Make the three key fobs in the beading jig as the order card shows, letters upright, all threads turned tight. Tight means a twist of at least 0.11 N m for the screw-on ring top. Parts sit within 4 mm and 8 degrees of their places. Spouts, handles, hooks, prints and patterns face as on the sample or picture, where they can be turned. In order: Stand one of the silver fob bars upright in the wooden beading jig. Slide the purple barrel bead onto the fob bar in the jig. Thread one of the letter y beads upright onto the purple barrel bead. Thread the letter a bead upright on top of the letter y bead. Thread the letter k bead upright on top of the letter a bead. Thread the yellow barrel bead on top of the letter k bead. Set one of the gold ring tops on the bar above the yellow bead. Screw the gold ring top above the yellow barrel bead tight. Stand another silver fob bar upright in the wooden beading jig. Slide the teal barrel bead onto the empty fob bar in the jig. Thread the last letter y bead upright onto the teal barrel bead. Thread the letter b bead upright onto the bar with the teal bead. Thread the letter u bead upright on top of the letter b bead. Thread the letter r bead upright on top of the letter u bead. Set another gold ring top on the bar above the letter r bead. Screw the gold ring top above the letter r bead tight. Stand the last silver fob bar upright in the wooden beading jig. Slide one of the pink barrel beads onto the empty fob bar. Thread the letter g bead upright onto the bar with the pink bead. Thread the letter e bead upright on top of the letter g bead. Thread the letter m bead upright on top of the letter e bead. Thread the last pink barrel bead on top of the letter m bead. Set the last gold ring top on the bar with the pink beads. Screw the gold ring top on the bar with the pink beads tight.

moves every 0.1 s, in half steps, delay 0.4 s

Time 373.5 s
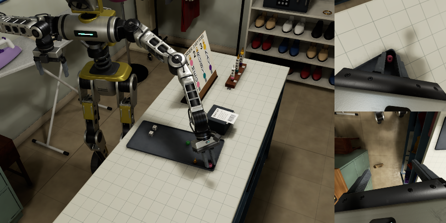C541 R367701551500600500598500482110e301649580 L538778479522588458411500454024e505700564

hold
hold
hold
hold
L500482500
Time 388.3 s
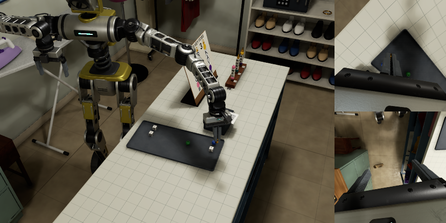C541 R367701551500600500598500482110e301649580 L548756499504598480402500478003e515693574

L548486558502462500500
L547486562502462500500
L543488565502462502500
L540490567502462502500
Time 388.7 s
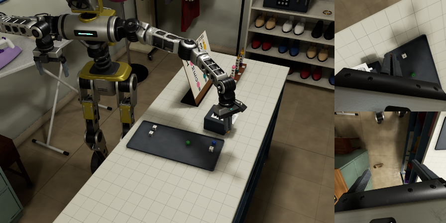C541 R367701551500600500598500482110e301649580 L561752510509598484413500451003e519690580

L538492568502462500500
L536492570500464500500
L531492573500464500500
L529494575500462500500
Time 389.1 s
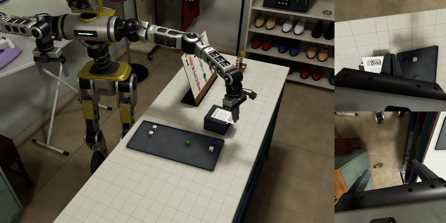C541 R367701551500600500598500482110e301649580 L571749524512599488431500428003e523686588

L525496574500462500500
L522496575500462500500
L522496577500462500500
L520496579500462498500
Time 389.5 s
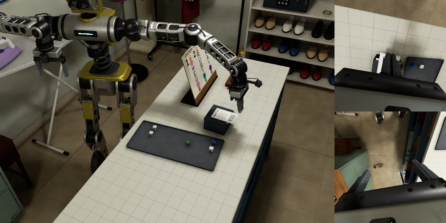C541 R367701551500600500598500482110e301649580 L578747539514599492453500412003e525678598

L516496578500462498500e499472538
L512498578500462498500
L512498578500462500500
L509498579502464498500
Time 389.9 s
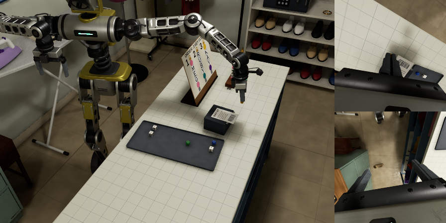C541 R367701551500600500598500482110e301649580 L584746555516599497481500402003e526670606

L507498579502464498500
L505498580500462498500
L503496580500462498500
L502496578502462498500
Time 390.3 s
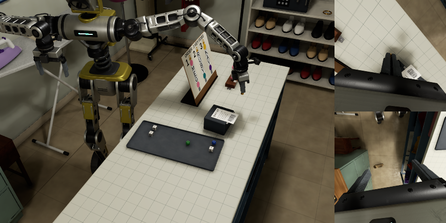C541 R367701551500600500598500482110e301649580 L587746572518598501510500400003e525663614

L500496575502462498500
L500496575503462496500e491484527
L498496577503462496500
L496496577502462498500
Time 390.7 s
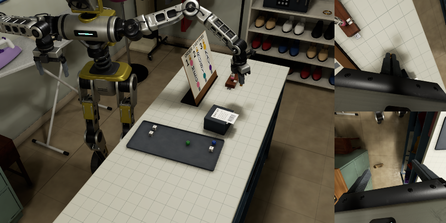C541 R367701551500600500598500482110e301649580 L588745590518598507537500407003e523658620

L494494574502462498500
L492494572502464498500
L493492570502464498500
L493492568502464498500
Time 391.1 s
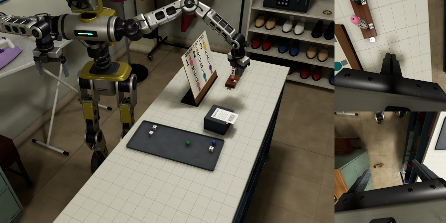C541 R367701551500600500598500482110e301649580 L588745607517598514562500422003e522654625

L492492564504464499500
L493494548504472499500
L496496532502484498500
L499498516500492500500
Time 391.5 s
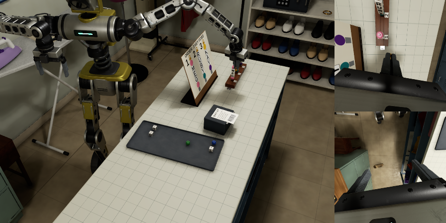C541 R367701551500600500598500482110e301649580 L586743622514597519582500442003e520651628

L499500504
hold
hold
hold
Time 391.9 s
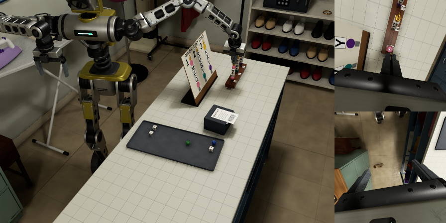C541 R367701551500600500598500482110e301649580 L585742633511596524592500460003e519650630

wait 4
L503504507
L506510513
L506510513
L504506509
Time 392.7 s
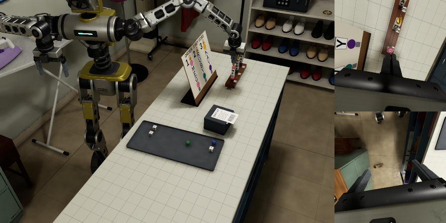C541 R367701551500600500598500482110e301649580 L585742634510597524592500461003e519650630

L503504505
L500504502
L500506500
L500506500
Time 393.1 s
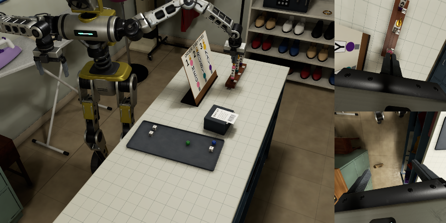C541 R367701551500600500598500482110e301649580 L586744636510597524592500461003e519652631

L500506500
hold
L500506500
hold
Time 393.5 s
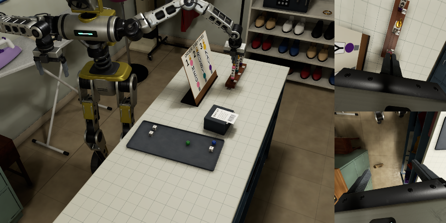C541 R367701551500600500598500482110e301649580 L586745636510597524592500461003e520653631

hold
L500500500
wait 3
L502502500500500500527
hold
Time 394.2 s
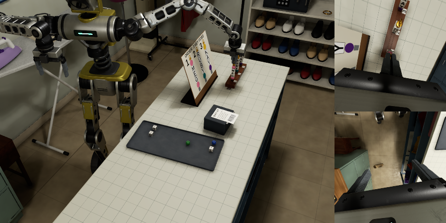C541 R367701551500600500598500482110e301649580 L586745636510597524592500461003e520653631

L500500500
hold
hold
L500504500498500502500
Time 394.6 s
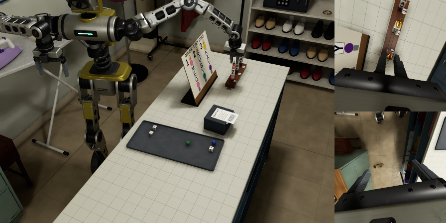C541 R367701551500600500598500482110e301649580 L586745637510597524592500461030e520653631

L500508500493500503500
L498510500487500504500
L498508500482500507500
L500506500478500510500
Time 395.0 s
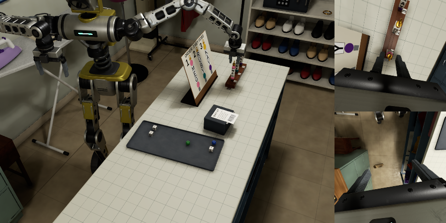C541 R367701551500600500598500482110e301649580 L586745637510597524592500461030e520653631

L500506500476500510500
L498506500480500508500
L500506500487500506500
hold
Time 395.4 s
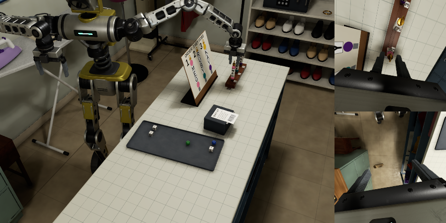C541 R367701551500600500598500482110e301649580 L585747636506599513592500461030e520656634

hold
L498500498500500500479
hold
L500500500
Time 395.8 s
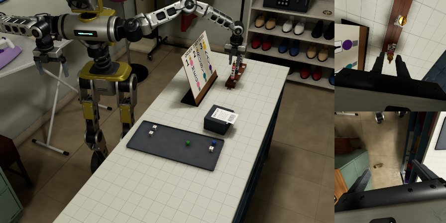C541 R367701551500600500598500482110e301649580 L586748636500600500592500461030e520662640

hold
L500500500500502500500
L500500500500534500500
L500500500500578500500
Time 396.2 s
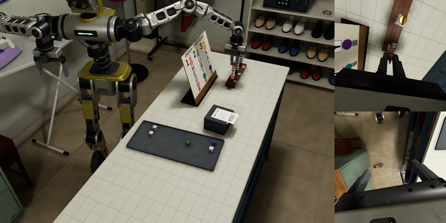C541 R367701551500600500598500482110e301649580 L585748636500600500592500461014e520662640

L502500500500604500500
L502500500500610500500
L500500500500612500500
L500500500500612500500
L500500502500612500500
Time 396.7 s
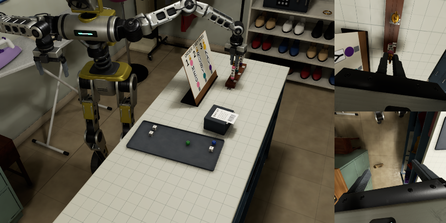C541 R367701551500600500598500482110e301649580 L585748636500600500578500437014e520663641

L500500502500612500500
L500500500500612500500e495518515
L500500500500612500500
L500500500500612500500
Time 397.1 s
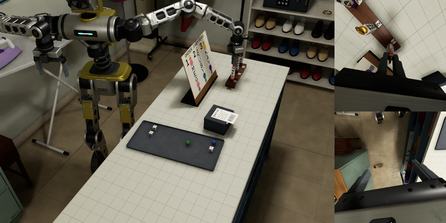C541 R367701551500600500598500482110e301649580 L586748636500600500506500400014e519666644

L500500500500612500500
L500500500500612500500
L500500500500612500500
L500500500500596500500
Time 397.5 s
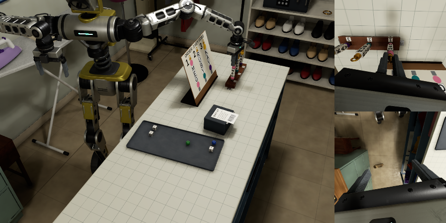C541 R367701551500600500598500482110e301649580 L585748636500600500430500429014e518669647

L500500500500572500516
L500500500500542500500
L500500500500518500500
hold
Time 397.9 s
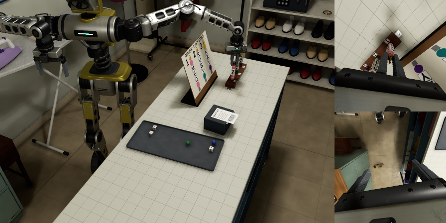C541 R367701551500600500598500482110e301649580 L586748636500600500400500504014e518672648

hold
hold
L500500500500452500500
L500500500500406500500
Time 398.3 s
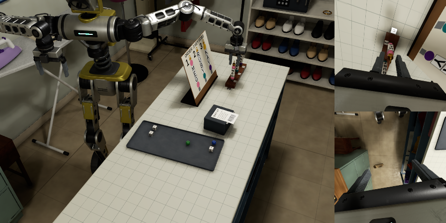C541 R367701551500600500598500482110e301649580 L586748636500600500408500539030e518672649

L500500500500390500500
L500500500500388500500e501492496
L500498500500388500500
L500500500500388500500
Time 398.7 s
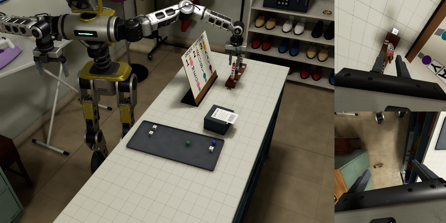C541 R367701551500600500598500482110e301649580 L585748636500600500401500516030e518672648

L500500500500388500500
L500500500500388500500
L500500500500388500500
L500500500500388500500
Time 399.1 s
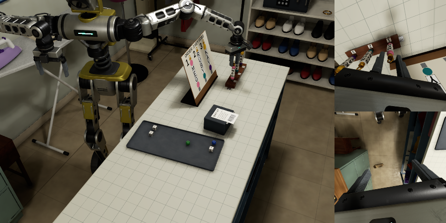C541 R367701551500600500598500482110e301648580 L585748636500600500421500438030e518670647

L500500500500388500500e502490490
L500500500500388500500
L500500500500388500500
L500500500500388500500
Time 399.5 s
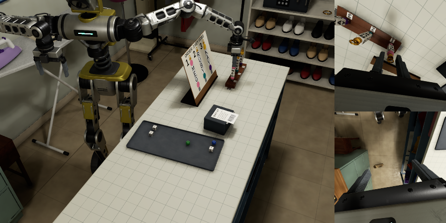C541 R367701551500600500598500482110e301649580 L585748636500600500494500400030e519667645

L500500500500390500500
L500500500500400500500
L500500500500438500500
hold
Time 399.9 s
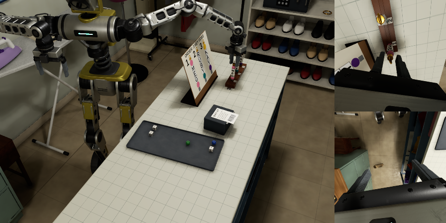C541 R367701551500600500598500482110e301649580 L586748636500600500570500428030e519664642

hold
L500500500500500500479
hold
hold
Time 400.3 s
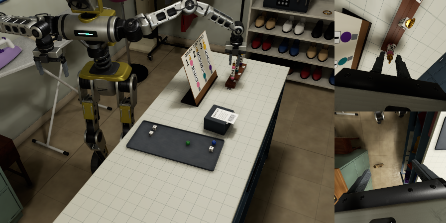C541 R367701551500600500598500482110e301649580 L586748636501600500598500479030e520662638

hold
L500500500500508500500
L500500500500548500500e497508514
L500500500500590500500
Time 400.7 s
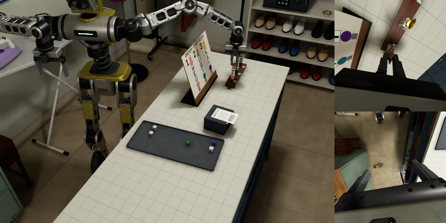C541 R367701551500600500598500482110e301649580 L586748636500600500598500479014e520662638

L500500500500608500500
L500500500500610500500
L500500500500612500500
L500500500500612500500
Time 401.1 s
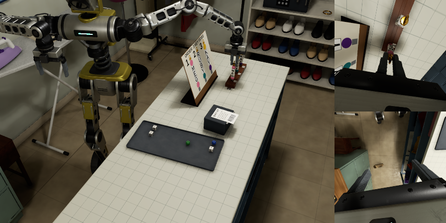C541 R367701551500600500598500482110e301649580 L586748636500600500590500456014e520662639

L500500500500612500500
L500500500500612500500
L500500500500612500500
L500500502500612500500e495518515
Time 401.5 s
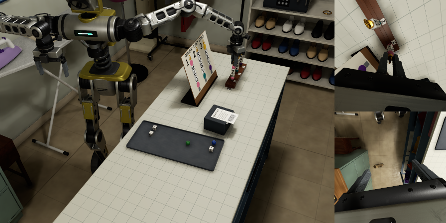C541 R367701551500600500598500482110e301649580 L586748636500600500528499404014e519665643

L500500502500612500500
L500500500500612498500
L500500500500612498500
L500500500500612500500
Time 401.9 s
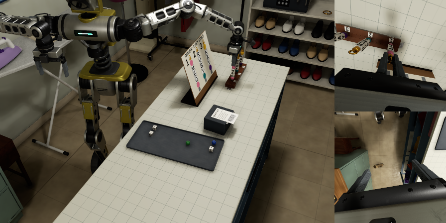C541 R367701551500600500598500482110e301649580 L585748636500600500448499415014e519668645

L500500500500610500500
L500500500500600500516
L500500500500562500500
hold
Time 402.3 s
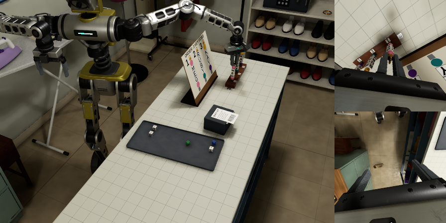C541 R367701551500600500598500482110e301649580 L585748636500600500402500482014e518671648

hold
L500500500500500500500
hold
hold
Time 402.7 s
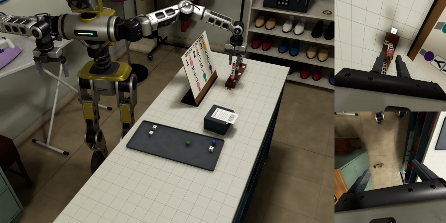C541 R367701551500600500598500482110e301649580 L586748636500600500408500539030e517673649

L500500500500454500500
L500500500500406500500
L500500498500388500500
L500500498500388500500e501494496
L500500500500388500500
L500500500500388500500
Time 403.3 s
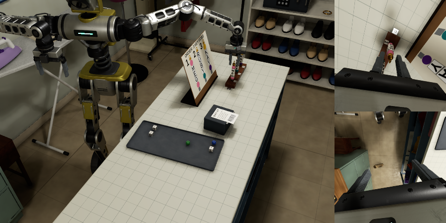C541 R367701551500600500598500482110e301649580 L585748636500600500401500517030e518672649

L500498500500388500500
L500500500500388500500
L500500500500388500500
L500500500500388500500
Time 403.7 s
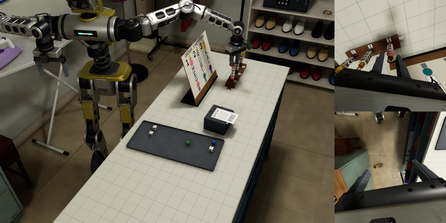C541 R367701551500600500598500482110e301649580 L586748636500600500422500438030e518670647

L500500500500388500500
L500500500500388500500
L500500500500388500500e502492490
L500500500500390500500
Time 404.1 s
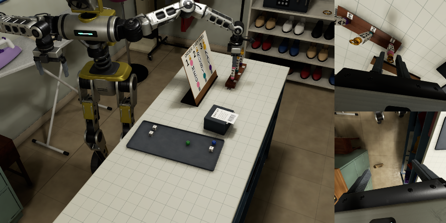C541 R367701551500600500598500482110e301649580 L586748636500600500494500400030e519667645

L500500500500396500500
L500500500500408500500
L500500500500444500500
hold
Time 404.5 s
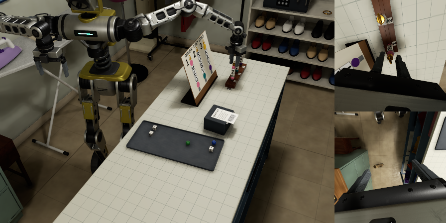C541 R367701551500600500598500482110e301649580 L586748636500600500570500429030e519664642

L500500500500498500500
L500500500500500500479
hold
hold
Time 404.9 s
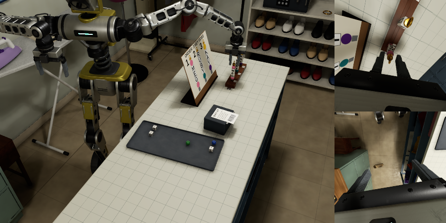C541 R367701551500600500598500482110e301649580 L586748636500600500597500475030e520663639

hold
L500500500500508500500
L500500500500548500500
L500500500500588500500
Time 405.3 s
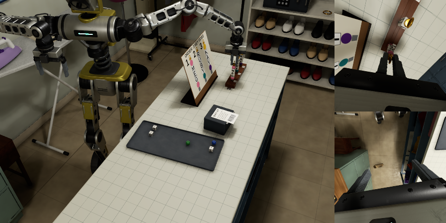C541 R367701551500600500598500482110e301649580 L586748636500600500597500475014e520663639

L500500500500608500500
L500500500500612500500
L500500500500612500500
L500500500500612500500
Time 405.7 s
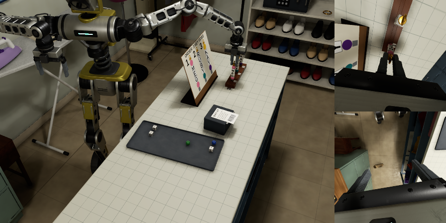C541 R367701551500600500598500482110e301649580 L586748636500600500588500452014e520663640

L500500500500612500500
L500500500500612500500
L500500500500612500500e495516515
L500500502500612500500
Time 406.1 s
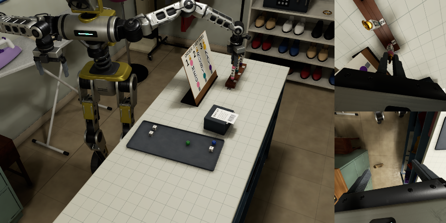C541 R367701551500600500598500482110e301649580 L586748636500600500524500403014e519665643

L500500502500612500500
L500498500500612500500
L500500500500612500500
L500500500500610500500
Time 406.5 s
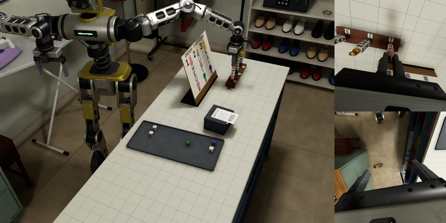C541 R367701551500600500598500482110e301649580 L586748636500600500444500417014e518668646

L500500500500604500500
L500500500500592500516
L500500500500556500500
L500500500500520500500
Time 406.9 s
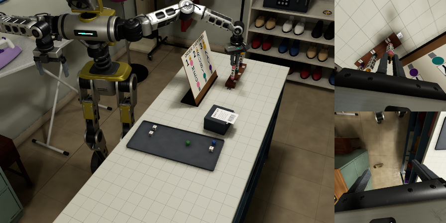C541 R367701551500600500598500482110e301649580 L586748636500600500401500486014e518671648

hold
hold
hold
L500500500500454500500
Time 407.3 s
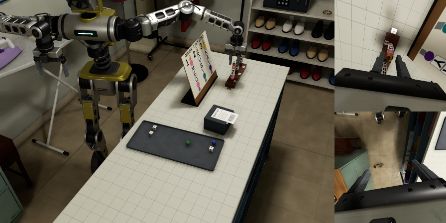C541 R367701551500600500598500482110e301649580 L586748636500600500408500539030e518673649

L500500500500406500500e500496498
L500500500500390500500
L500498500500388500500
L500498500500388500500
L500500500500388500500
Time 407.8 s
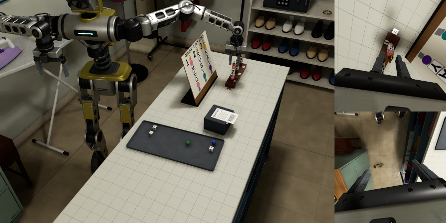C541 R367701551500600500598500482110e301649580 L586748636500600500401500517030e518672649

L500500498500388500500
L500500500500388500500
L500500500500388500500e501492494
L500500500500388500500
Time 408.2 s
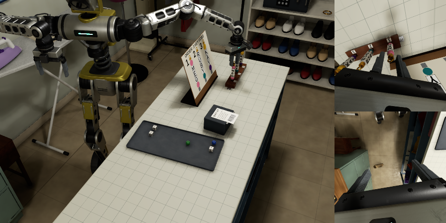C541 R367701551500600500598500482110e301649580 L586748636500600500421500438030e518670647

L500500498500388500500
L500500500500388500500
L500500500500388500500
L498500500500390500500
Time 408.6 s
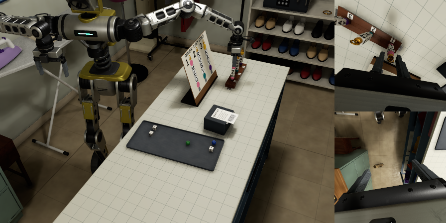C541 R367701551500600500598500482110e301649580 L586748636500600500494500400030e519667645

L500500500500396500500
L500500502500408500500
L502500500500442500500
hold
